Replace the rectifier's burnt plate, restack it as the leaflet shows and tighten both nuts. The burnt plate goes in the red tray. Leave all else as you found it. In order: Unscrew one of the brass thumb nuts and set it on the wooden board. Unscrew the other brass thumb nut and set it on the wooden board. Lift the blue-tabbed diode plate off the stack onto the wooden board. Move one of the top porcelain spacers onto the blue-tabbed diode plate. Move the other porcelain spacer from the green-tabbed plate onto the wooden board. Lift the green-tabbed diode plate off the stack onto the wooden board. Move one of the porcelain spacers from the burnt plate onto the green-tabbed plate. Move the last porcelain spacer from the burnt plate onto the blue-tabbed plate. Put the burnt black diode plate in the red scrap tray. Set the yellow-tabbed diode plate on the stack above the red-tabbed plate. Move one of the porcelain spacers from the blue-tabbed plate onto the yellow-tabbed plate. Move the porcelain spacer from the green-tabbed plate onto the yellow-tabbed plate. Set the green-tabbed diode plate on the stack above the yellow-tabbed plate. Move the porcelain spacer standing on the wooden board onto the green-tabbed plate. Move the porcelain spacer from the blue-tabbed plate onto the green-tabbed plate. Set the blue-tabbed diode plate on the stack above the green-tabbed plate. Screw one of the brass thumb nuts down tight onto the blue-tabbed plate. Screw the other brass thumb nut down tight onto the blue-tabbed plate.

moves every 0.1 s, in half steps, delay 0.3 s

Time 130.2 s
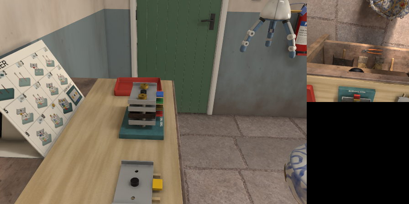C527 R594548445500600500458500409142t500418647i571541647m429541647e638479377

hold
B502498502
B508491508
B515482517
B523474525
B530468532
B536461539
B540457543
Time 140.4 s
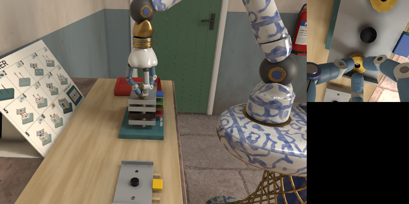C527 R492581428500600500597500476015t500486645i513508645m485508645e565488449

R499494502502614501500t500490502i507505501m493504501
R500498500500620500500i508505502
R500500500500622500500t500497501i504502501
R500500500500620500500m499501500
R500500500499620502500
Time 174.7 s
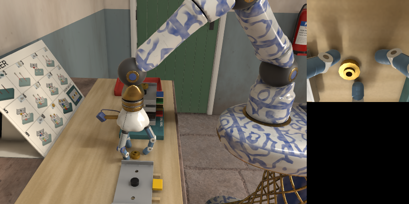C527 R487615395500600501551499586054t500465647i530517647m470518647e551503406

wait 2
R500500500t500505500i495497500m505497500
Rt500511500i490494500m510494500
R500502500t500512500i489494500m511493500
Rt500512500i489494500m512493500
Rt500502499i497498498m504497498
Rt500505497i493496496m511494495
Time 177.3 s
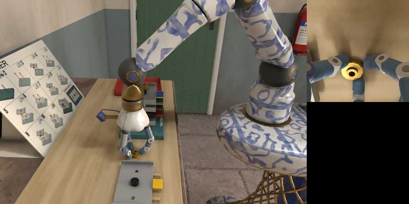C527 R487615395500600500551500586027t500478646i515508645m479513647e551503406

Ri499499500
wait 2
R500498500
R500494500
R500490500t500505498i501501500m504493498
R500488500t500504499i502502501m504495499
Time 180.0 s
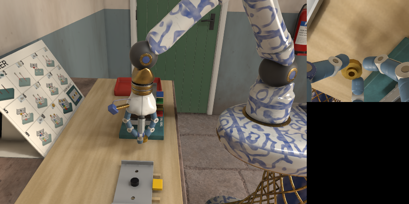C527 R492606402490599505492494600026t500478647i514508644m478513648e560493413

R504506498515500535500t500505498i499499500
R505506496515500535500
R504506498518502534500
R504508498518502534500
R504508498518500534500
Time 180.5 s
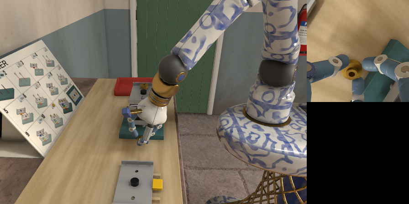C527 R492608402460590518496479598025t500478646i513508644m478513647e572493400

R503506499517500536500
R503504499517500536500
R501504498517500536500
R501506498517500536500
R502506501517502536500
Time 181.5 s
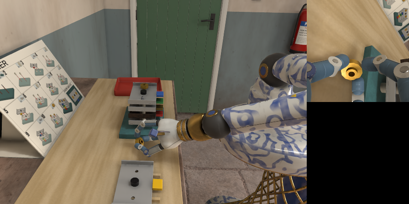C527 R492610402417540539519455587025t500478646i513507644m479512647e613551353

hold
hold
R500500500
R500504500
R500510500
R500512500
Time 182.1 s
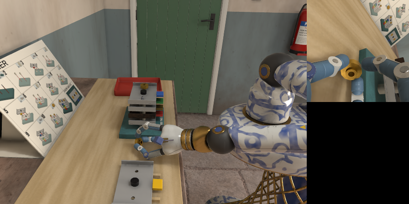C527 R492610402414531541523452585025t500478646i513507644m478512647e618563353

R500510500
R500500500
hold
hold
hold
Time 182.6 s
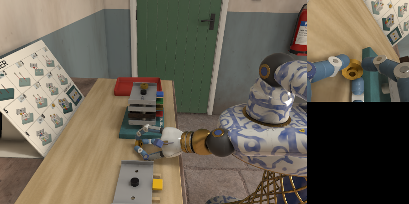C527 R492612402414531541523452585025t500479646i513507644m479512647e618565353

hold
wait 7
R502500501498502499500
R503500499498504496500
R504500498498504496500
R505502496499504497500
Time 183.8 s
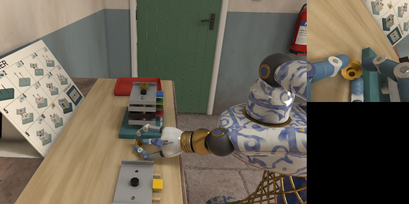C527 R492612402414531541523452585025t500478646i513507644m478512647e618564353

R506500495499504497500
R508500496498504496500
hold
R503498499
hold
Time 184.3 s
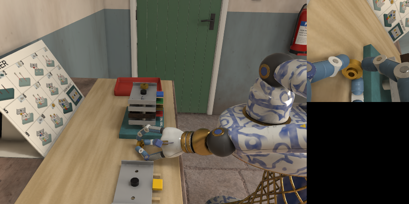C527 R493612401417535544525453585025t500478646i513507644m478512647e617559353

hold
hold
hold
hold
hold
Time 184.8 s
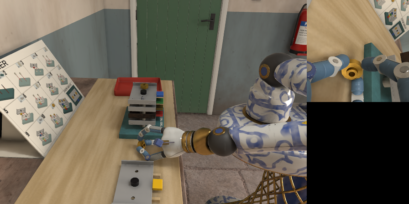C527 R494612401418536544525453585025t500478646i513507644m478512647e617558353

R500502500
hold
R503504499
R506504499
R507502497
hold
R503500499
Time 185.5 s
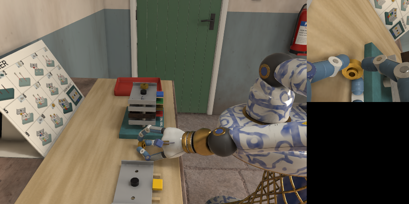C527 R494613400418536544525453585024t500479646i513507644m478512647e618558353

hold
hold
hold
Rt500503499m503497499
Rt500499500m501500500
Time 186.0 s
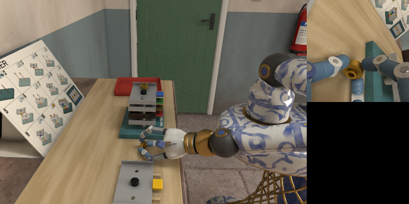C527 R495613400418536544525453585024t500479646i513507644m478512647e618558353

Ri501501500m499500500
Rt500498500i502501500m498500500
Rt500498500i503502500m498501500
Rt500497500i503502500m497501500
Rt500492500i511506501m492504499
Ri511506502m492504499
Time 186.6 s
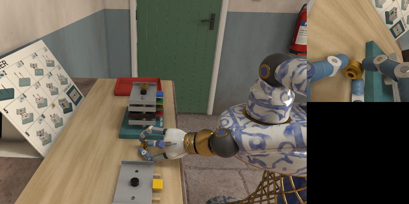C527 R495613400418536544525453585028t500477646i514508644m477513647e619558353

Ri510505502m491505499
Ri505503501
Ri503502501m492503501
hold
Rm492501501
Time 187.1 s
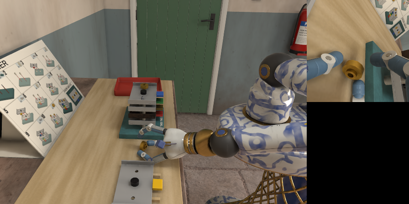C527 R495613400418536544525453585044t500469646i525514646m474516646e618558353

hold
R499500502m492500501
R499498502
hold
R502498501m493500501
R502496501
R502494501m495499501
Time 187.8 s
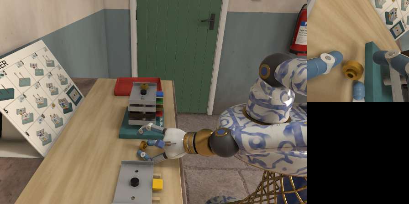C527 R495612400418536544525453585049t500468646i527516647m471518646e618558353

R499494502496500492500
R499494502489502480500m499499501
R499494502485502473500m504499500
R499494502483500469500m507499499
R498494503483500469500
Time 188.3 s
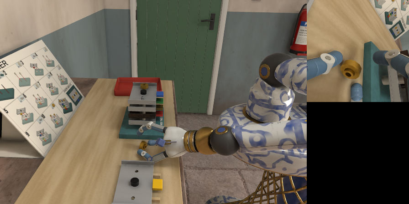C527 R495611400419540544523454586052t500468646i527516647m465517647e614548353

R496494502483500469500
R497494501483500469500
R496492502481500468500
R498492503483500469500
R498494503483500469500
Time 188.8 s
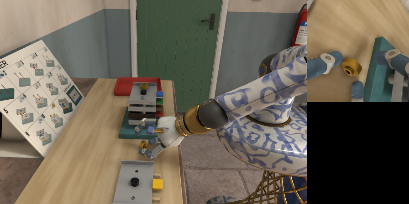C527 R495611400435567536512463592048t500468646i527516647m472516646e595514367

R496494502483500469500
R496492502483500469500e435456596
R498492503484500467500e442470586
R498494503482500466500e446482577
R496496502481500468500
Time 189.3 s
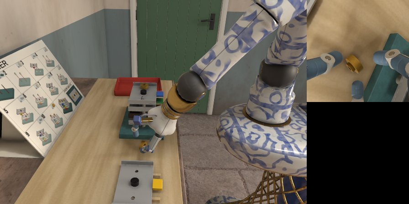C527 R495610401458587523503476597048t500468646i527516647m472516646e576495393

R496496502481500468500
R498498503481500468500
R498500503481500468500
R499500502486500474500
hold
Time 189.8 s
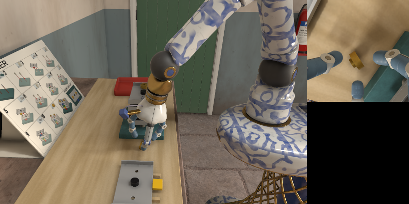C527 R495608401485599508498491600048t500468646i527516647m472516646e563493409

R500500500
hold
hold
R503506499
R508508498
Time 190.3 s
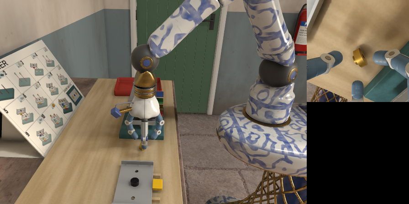C527 R495608401500600500497500600048t500468646i527516647m472516646e558495412

R507512497
R503512499
R505508496
R512502493
R516500491
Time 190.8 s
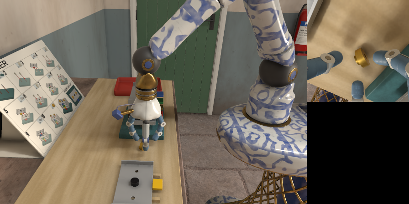C527 R496610400500600500497500600048t500468646i527516647m472516646e558496411

R517500492
R514500493
R512498493
R508494496
R504492498
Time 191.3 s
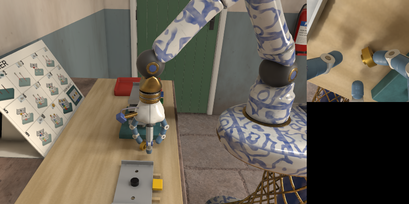C527 R499611398500600500497500600048t500468646i527516647m472516646e560494411

R500494500
hold
hold
hold
hold
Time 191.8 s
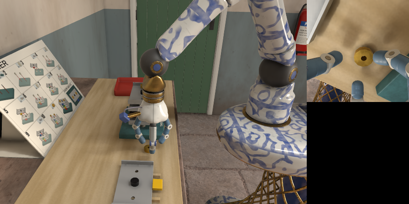C527 R501610398500600500497500600048t500468646i527516647m472516646e561494411

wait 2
R502484501498508499500t500501500i498499500m502500500
R501466503498520499500t500504499i494496498m506497498
R500440507500536500500t500501500i499499500m501500500
R497416515500550500500t500504500i495497499m504497499
R497404529500560500500t500499501i502501501m499501501
R494402544500566500500
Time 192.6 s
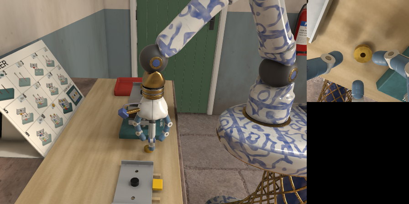C527 R501605398500600500508500600042t500471646i524514646m475515646e565491412

R491412564501568498500i503502501m498501501
R488428579501566498500
R485448594501566498500
R485464604501568498500
R483482610500568500500
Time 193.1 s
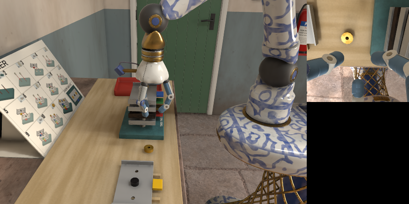C527 R499580410500600500561500579043t500470647i526514647m474515646e574485420

R483498610500566500500
R485510604501560498500
R486518592503556499500
R491522566502542501500
R496520538502526501500
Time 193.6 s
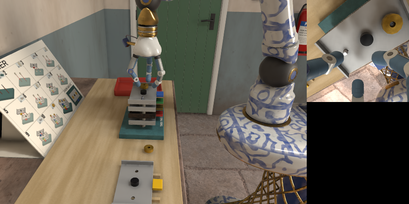C527 R495574438500600499596500528044t500470647i526515647m474515647e569486424

R499510516502512501500
hold
R500500500
hold
hold
